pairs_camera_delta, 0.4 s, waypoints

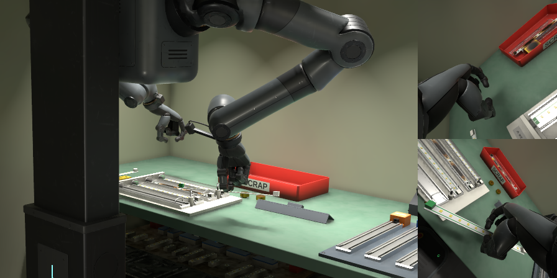R 51 137 1573, -8 100 -6, 45 9 89, 5, tips 18 30 108, 25 58 109, 6 45 65, -13 42 58. L -125 11 2021, -2 99 14, -73 8 -68, 14, tips 18 -25 108, 26 -67 109, 6 -44 74, -13 -40 66. Base. Camera 1331, 2 -99 -16

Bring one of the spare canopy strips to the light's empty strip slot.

R: position x=-9 y=+27 z=-9 rotation rx=-4.5 ry=+22.6 rz=+3.6 grip=-5 thumb thumb_x=+1 thumb_y=+3 thumb_z=-1 index index_x=+0 index_y=-4 index_z=-2 middle middle_x=+0 middle_y=+0 middle_z=+0 ring ring_x=+0 ring_y=-1 ring_z=+0 | L: position x=+0 y=+0 z=+0 rotation rx=+0.3 ry=+0.3 rz=+0.4 grip=+1 thumb thumb_x=+0 thumb_y=+0 thumb_z=+0 index index_x=+0 index_y=+1 index_z=+1 middle middle_x=+0 middle_y=+0 middle_z=+0 ring ring_x=+0 ring_y=+0 ring_z=-1 | base forward=+0 left=+0 turn_left=+0.0
